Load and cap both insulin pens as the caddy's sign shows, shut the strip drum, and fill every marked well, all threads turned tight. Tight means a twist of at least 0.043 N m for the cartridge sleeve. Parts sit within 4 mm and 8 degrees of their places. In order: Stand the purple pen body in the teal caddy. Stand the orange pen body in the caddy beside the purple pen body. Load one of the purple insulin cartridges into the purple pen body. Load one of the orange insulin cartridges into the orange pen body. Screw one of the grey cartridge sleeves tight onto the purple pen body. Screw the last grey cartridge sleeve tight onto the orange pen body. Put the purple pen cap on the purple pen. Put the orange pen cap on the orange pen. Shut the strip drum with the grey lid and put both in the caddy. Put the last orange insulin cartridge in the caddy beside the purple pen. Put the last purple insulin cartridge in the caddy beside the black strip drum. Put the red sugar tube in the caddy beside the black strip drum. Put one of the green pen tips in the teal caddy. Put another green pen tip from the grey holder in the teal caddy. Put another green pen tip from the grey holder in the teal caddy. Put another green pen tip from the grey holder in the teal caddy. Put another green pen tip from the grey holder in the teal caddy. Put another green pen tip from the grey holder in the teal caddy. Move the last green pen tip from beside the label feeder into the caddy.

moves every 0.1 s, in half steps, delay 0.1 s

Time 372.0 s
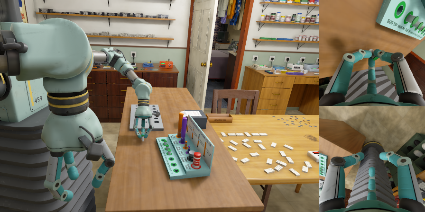C522 R464571331500600500401500485042t500471647i526515647m475515646e407510289 L484637491503585447588473462009t500514646i508495644m488492647e435553562

hold
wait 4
L498504499503500500500
L498510499506500499500
L498512499
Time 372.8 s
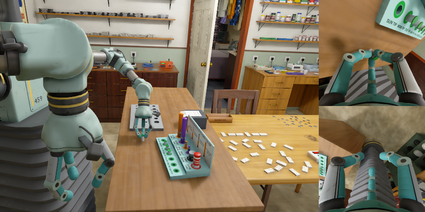C522 R464571331500600500401500485042t500471647i526515647m475515646e407510289 L484638492503585448588473462009t500514646i508495644m488492647e435553562

L498510499
L498508499
hold
L498502499
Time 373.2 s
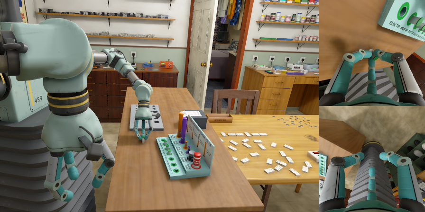C522 R464571331500600500401500485042t500471647i526515647m475515646e407510289 L484640492503586449588474461009t500514646i508495644m488492647e436554562

L498500499
hold
hold
hold
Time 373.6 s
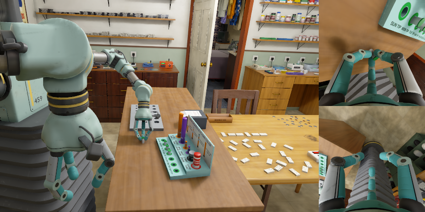C522 R464571331500600500401500485042t500471647i526515647m475515646e407510289 L484640491503586449588474461009t500514646i508495644m488492647e436554561

Lt500498499m502503499
Lt500499500m501500500
Lt500502500i501499500m499499500
Lt500503500i503498500m497499500
L497498500t500504499i504498500m496499499
L497498500t500504500i506497501m495498500
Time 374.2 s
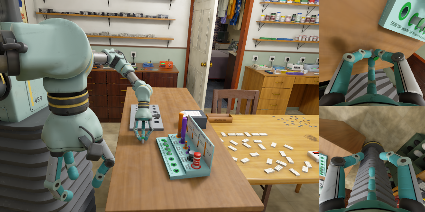C522 R464571331500600500401500485042t500471647i526515647m475515646e407510289 L484640491503586449588474461014t500517647i509494644m486491647e436554561

Li506497502
Li505497502m498499500
Li504498501
hold
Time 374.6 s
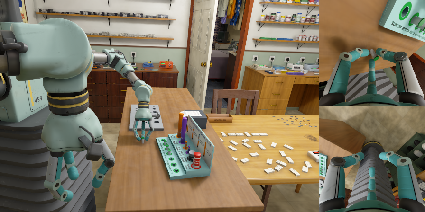C522 R464571331500600500401500485042t500471647i526515647m475515646e407510289 L484640491503586449588474461023t500520647i515491646m482489647e436554561

hold
L497496498504500501500t500504500i504498500m497499500
L498496496510500500500
L498496493519500502500
